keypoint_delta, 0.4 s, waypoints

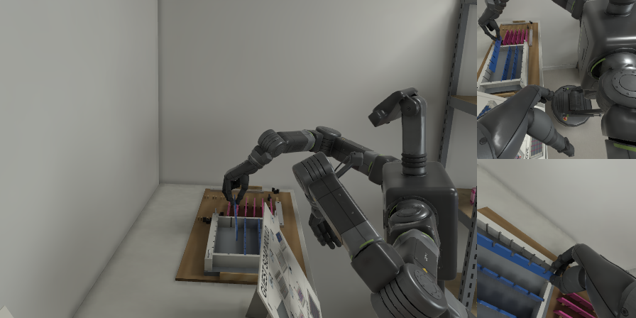R 7 532 1493, -4 100 -3, -100 -4 2, 0, tips 15 40 124, 24 53 126, 7 54 125, -10 43 56, -22 42 51. L 272 458 1024, 55 81 -18, 13 -30 -95, 96, tips 15 12 123, 21 -106 124, 4 -106 125, -13 -107 122, -28 -104 102. Base. Camera 659, 1 25 97, 100 -4 0

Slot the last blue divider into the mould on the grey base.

R490516465497499497497499497t502514495i498492497m499494497r500500500l500500500 L500500499500500501500500501 B500500500
